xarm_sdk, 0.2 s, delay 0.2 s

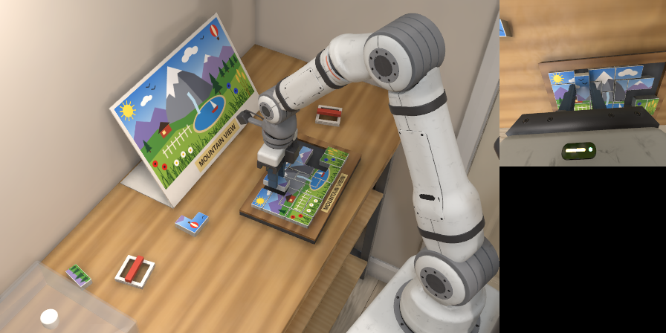R 509 -53 65, 0 0 -100, 24 -97 0, 26. Base. Camera -88 724 1136, 45 -52 -73, -75 -66 0
arm.set_servo_cartesian([508.7, -53.4, 64.7, -179.8, 0.2, 14.0])
arm.set_gripper_position(205)
base.move(0.0, 0.0, 0.0)

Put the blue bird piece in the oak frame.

arm.set_servo_cartesian([509.1, -53.2, 59.7, -179.8, 0.1, 14.1])
arm.set_gripper_position(160)
base.move(0.2, 0.0, 0.0)
